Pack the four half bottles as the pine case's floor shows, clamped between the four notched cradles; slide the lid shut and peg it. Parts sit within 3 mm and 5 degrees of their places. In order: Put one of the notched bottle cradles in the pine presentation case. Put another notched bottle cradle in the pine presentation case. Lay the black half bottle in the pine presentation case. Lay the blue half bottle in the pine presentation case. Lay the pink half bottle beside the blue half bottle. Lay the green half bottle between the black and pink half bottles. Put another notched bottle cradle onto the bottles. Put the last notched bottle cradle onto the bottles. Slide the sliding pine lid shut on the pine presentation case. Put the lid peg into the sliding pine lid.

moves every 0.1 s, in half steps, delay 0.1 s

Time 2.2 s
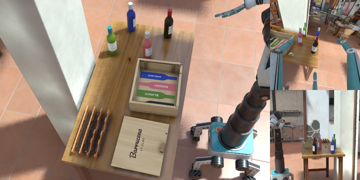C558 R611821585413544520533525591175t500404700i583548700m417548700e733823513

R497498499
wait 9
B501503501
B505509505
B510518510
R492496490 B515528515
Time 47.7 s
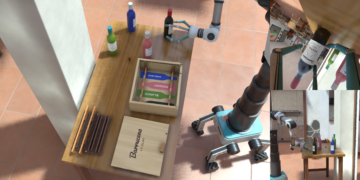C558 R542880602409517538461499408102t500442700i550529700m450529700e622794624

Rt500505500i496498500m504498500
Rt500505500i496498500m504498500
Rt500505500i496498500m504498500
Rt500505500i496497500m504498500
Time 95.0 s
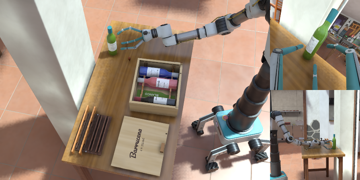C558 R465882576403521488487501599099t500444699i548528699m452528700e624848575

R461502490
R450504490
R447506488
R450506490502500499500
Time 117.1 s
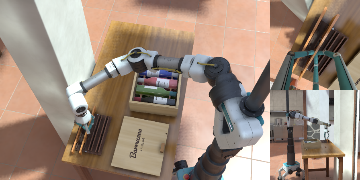C558 R421888427500600500598500478002t500492697i504506697m497506697e496792473

R515426506506466511500
R520430508508450516500
R527436512510438518500
R530440513511430520500
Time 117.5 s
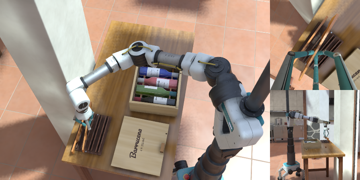C558 R423877428493600502600507499002t500492697i504506697m498506697e498787481

R532442514513426519500e534462562
R531444517513424519500
R534446518514424516500
R536448517517424513500
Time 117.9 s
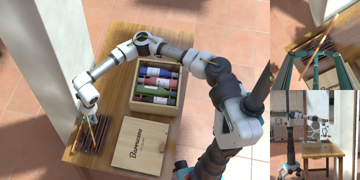C558 R427868431481598504590516539002t500492697i504506697m498506697e504781491

R538448519519424512500
R539450521520424510500
R540452524520424510500
R543454526522424507500
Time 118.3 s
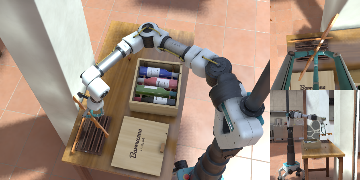C558 R431860434472596503564516575002t500492697i504506697m498506697e511776500

R545456527523424507500
R548460528525424504500
R552464533527424504500
R555466538528426501500
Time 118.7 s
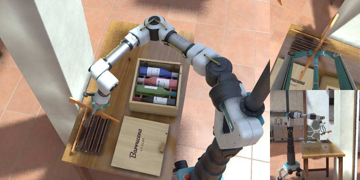C558 R438853439467594503526507596002t500492697i504506697m498506697e518773507

R559470543529426498500
R565476547530426496500
R571482552530426494500
R575488559529428492500
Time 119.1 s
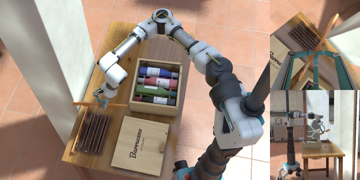C558 R447849447466594504485491598002t500492697i504506697m498506697e528770514

R580494566526430491500
R584502573524434490500
R588510578521438487500
R590516583519440483500
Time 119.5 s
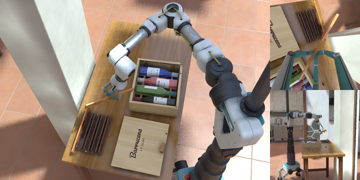C558 R460849458469595505448479583002t500492697i504506697m498506697e543768522

R591522587516444480500
R590526590512448479500
R589530592509454478500e605486523
R587534593506456479500
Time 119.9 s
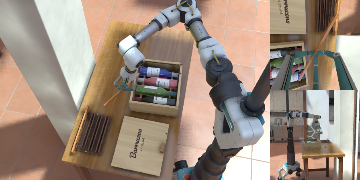C558 R475853473477597505423479561002t500492697i504506697m498506697e559766527

R582536590503460478500e589490514
R577534588501464478500e579490509
R570532580499470479500e565492505
R563532573499474479500
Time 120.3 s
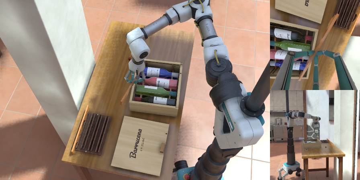C558 R488859488489599503410489542002t500492697i504506697m498506697e573764528

R554526560499478484500
R543520546499482485500
R527512529
R515504514
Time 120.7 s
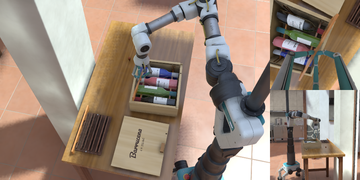C558 R497864497498600501405498531002t500492697i504506697m498506697e578763529

hold
hold
hold
R504504499
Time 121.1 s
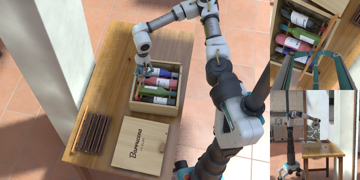C558 R498864499499600501405499530002t500492697i504506697m498506697e578763529

R504510499499502503500
R504518501
R504520501498500505500
R503518501499494503500
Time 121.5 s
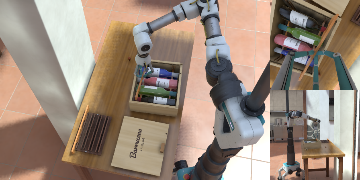C558 R499867499498600500405498531002t500492697i504506697m498506697e578763529

R502514499499486503500
R501510497500482500500
R501508497500480500500
R501508497
